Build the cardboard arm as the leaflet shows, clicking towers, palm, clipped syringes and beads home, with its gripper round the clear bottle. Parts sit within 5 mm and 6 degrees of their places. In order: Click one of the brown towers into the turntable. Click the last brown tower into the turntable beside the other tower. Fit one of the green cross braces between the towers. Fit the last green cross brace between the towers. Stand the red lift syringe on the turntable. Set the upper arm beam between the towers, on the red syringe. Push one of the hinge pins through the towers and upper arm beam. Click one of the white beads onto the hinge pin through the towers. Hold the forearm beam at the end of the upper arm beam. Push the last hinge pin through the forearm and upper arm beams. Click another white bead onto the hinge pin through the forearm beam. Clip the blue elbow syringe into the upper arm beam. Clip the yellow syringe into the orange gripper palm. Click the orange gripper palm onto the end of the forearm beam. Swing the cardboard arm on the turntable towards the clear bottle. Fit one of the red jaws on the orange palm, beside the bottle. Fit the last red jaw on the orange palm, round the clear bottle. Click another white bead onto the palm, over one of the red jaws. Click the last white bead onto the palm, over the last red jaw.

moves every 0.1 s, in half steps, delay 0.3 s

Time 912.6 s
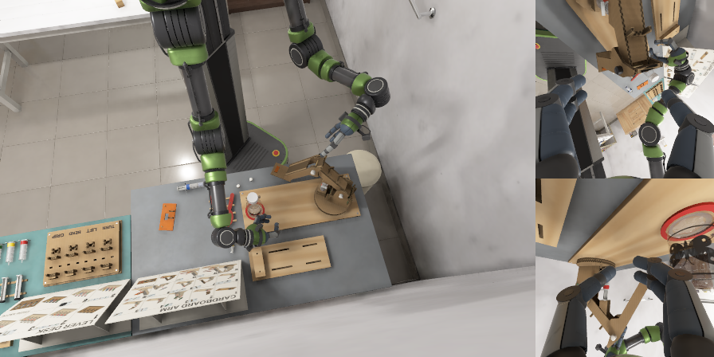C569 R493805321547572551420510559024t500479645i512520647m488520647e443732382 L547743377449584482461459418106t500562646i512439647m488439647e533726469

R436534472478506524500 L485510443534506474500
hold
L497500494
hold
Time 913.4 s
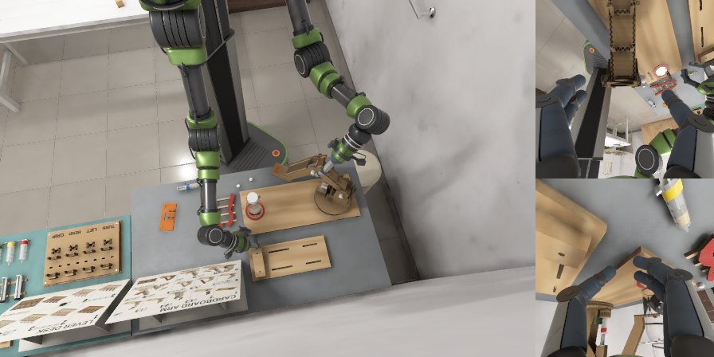C569 R476815312533588534422505562024t500479645i512520647m488520647e441733384 L545744364470594514449497414106t500562646i512439647m488439647e534712447

hold
hold
hold
hold
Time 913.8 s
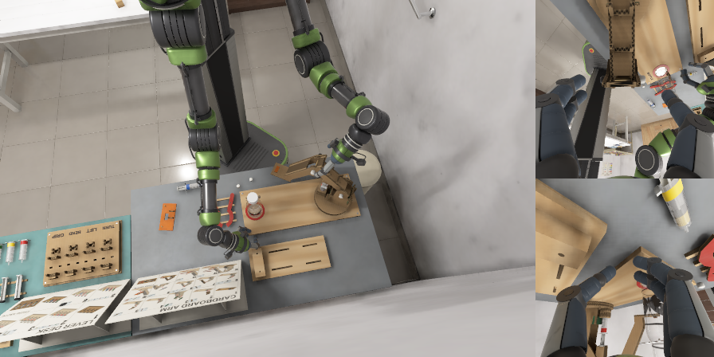C569 R476815312533588534422505562024t500479645i512520647m488520647e441733384 L545744364470594514449497414106t500562646i512439647m488439647e533712447

hold
L493522507
L486542512
L481558515499500499500
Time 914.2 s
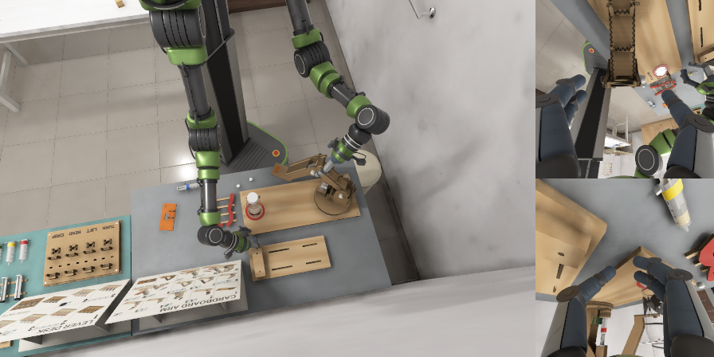C569 R476815312533588534422505562024t500479645i512520647m488520647e441733384 L545744364470594514449496414106t500562646i512439647m488439647e533712447

L481558515
L484550512
L488540510
L493524507
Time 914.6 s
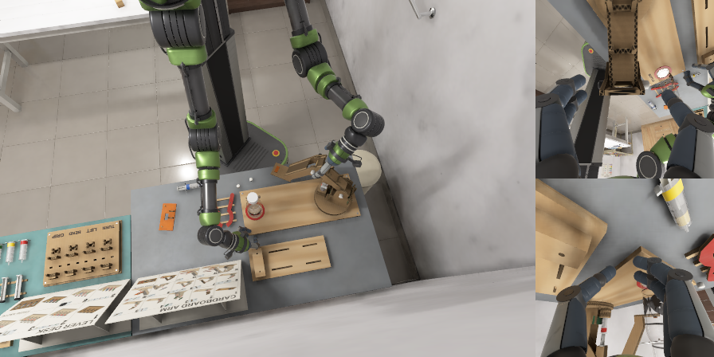C569 R476815312533588534422505562024t500479645i512520647m488520647e441733384 L543752365470595513449496414106t500562646i512439647m488439647e531715450

hold
hold
hold
hold
